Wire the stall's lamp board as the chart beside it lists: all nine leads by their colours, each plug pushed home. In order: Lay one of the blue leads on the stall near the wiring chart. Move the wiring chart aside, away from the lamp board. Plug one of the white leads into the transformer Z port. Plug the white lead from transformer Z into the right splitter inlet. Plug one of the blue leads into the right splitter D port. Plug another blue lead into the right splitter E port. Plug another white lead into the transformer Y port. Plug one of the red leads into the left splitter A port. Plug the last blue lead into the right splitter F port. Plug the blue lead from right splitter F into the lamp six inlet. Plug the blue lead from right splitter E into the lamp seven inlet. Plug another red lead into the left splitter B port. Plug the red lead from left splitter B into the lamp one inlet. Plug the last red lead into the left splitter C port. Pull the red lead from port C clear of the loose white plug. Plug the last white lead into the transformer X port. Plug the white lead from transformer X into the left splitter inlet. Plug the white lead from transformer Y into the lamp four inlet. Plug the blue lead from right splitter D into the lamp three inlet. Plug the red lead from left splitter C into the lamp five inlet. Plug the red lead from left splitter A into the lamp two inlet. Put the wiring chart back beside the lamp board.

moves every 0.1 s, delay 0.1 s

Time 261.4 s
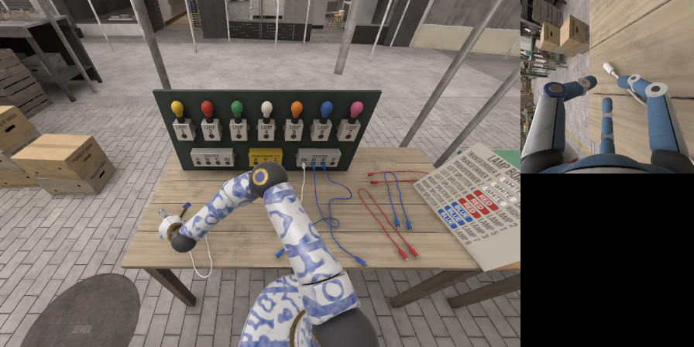C546 R407676356442556559539583460035t500474646i522513646m478513646e506592334 E500546

R480512522500496500500
R475516528500495500500
R477515526500495500500
R486509516
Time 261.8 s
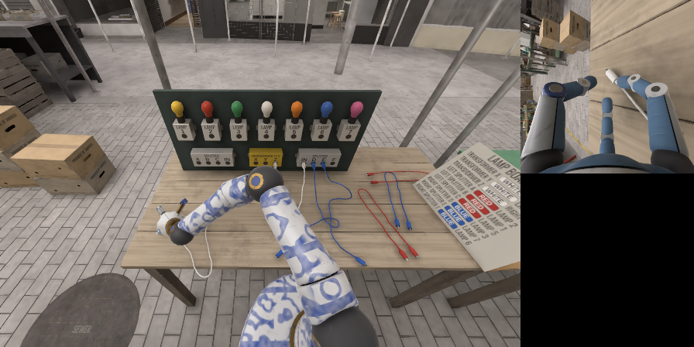C546 R398682366439556556542583462035t500474646i522513646m478513646e502599334 E500546

R495503506
hold
hold
R499504502
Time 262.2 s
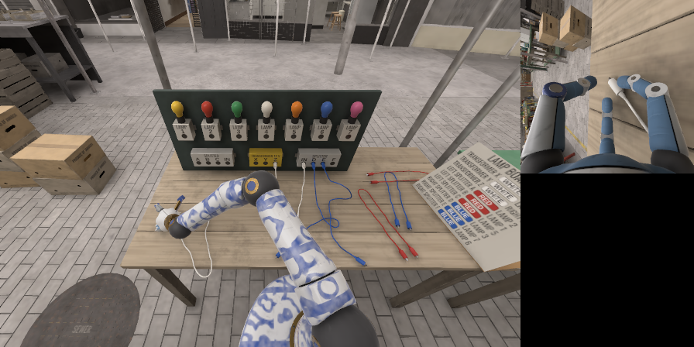C546 R396683368438556555542583463035t500474646i522513646m478513646e501600334 E500546

R499507502500501501500
R499510502
R500511501
R500511500
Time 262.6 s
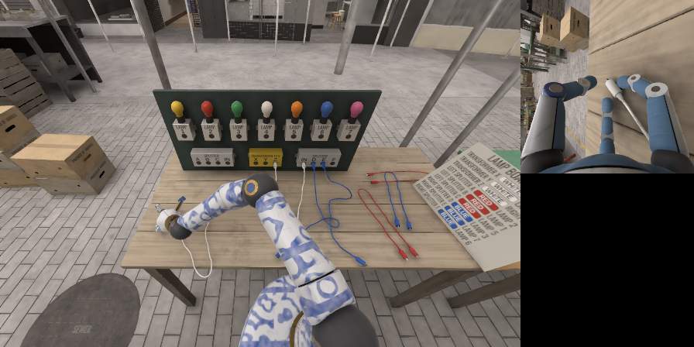C546 R396686368438556556541583462035t500474646i522513646m478513646e500604335 E500546

R500510499
R500509500i500504501
Rt500505500i496503501m503502501
Rm504503502
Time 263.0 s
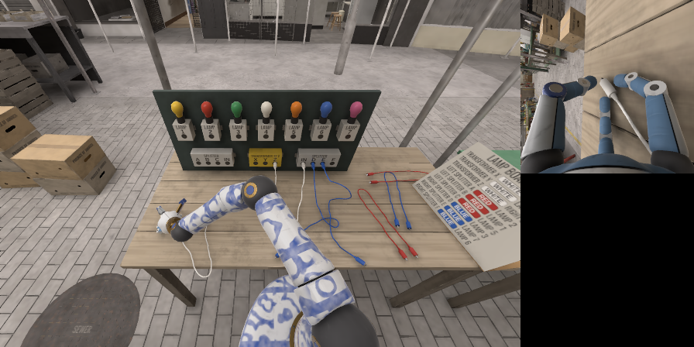C545 R396688368438555556541583463031t500475646i522506645m478507645e500606335 E500546

Rt500505500i496504502
Rt500505500i496504501m504503501
Rt500505500i495504501m505503501
Rt500505500i495504501m505503501
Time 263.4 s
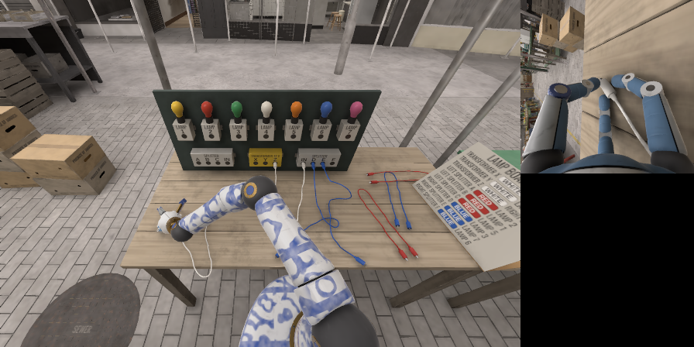C545 R396689368438556556541583463021t500482646i518504645m482505646e500606335 E500546

Rt500505500i495504501m505503501
Rt500505500i495503501m505502501
Rt500505500i495503501m505502501
Rt500501499i498505500m502504500
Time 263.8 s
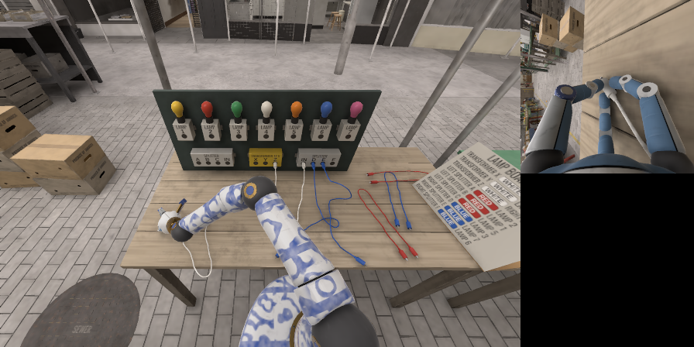C546 R396689368438555556541583463013t500486647i515503646m486503647e500606335 E500546

Rt500503498i495503498m505502498
hold
R500499500i495503499
R500492500
R500480500
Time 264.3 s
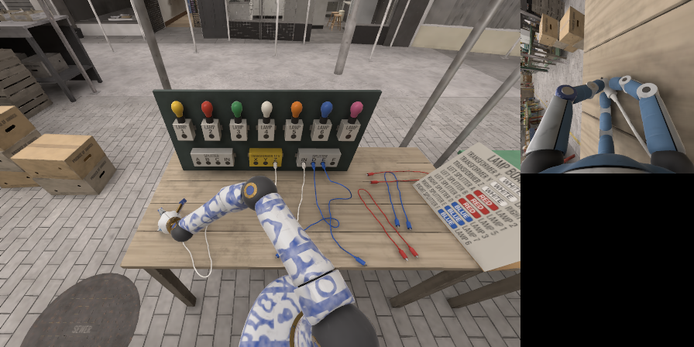C546 R396687368438556556541583463012t500488646i514505646m486506646e500605335 E500546

R500467500
R500460500
R499459500
R499458500
